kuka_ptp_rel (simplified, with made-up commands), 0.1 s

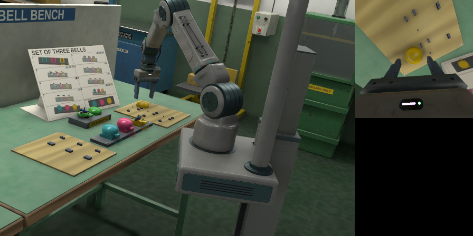R joints 44 45 -24 88 22 51 -24, 349 -496 51, 0 1 -100, 79 62 1, 71. Torso joints 482. Base. Camera 225 1330 595, -2 -95 -32, -99 -3 15

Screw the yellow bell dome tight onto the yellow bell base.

PTP_REL {A1 0.06, A2 0.17, A3 -0.01, A4 -0.26, A5 -0.11, A6 0.22, A7 -0.25}
